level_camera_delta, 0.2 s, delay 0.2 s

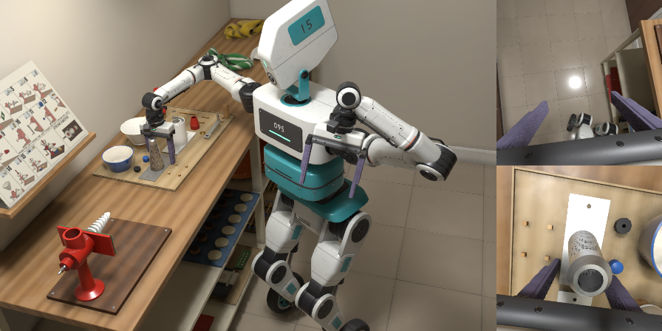R -428 1244 1895, 0 100 0, -93 0 37, 80. L 151 941 1253, -22 96 -20, -93 -15 33, 128. Base. Camera 1264, -4 56 82, 100 7 0

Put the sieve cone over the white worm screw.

R500503500500500501455 L499500500
